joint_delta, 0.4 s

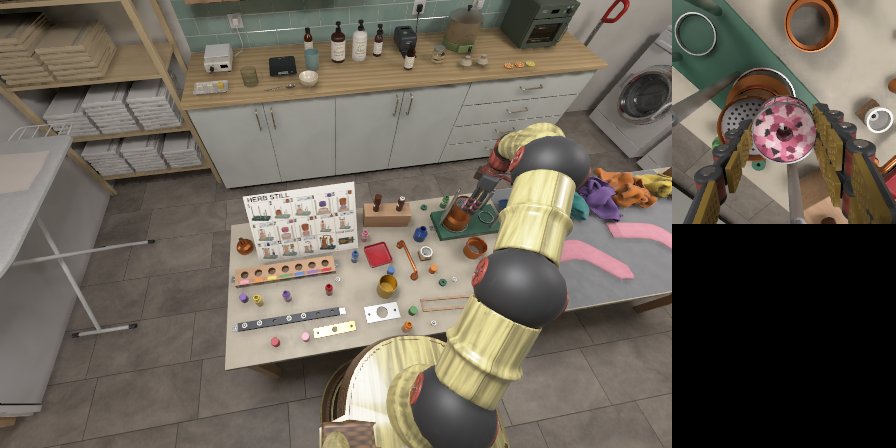R joints 29 48 22 59 0 51 -85, 676 -357 1022, -2 1 -100, -83 56 2, 53. Torso joints 417. Base. Camera 50 183 1895, 53 -2 -85, -3 -100 0

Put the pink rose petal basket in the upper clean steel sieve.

R492551467437498536504490 B500500500
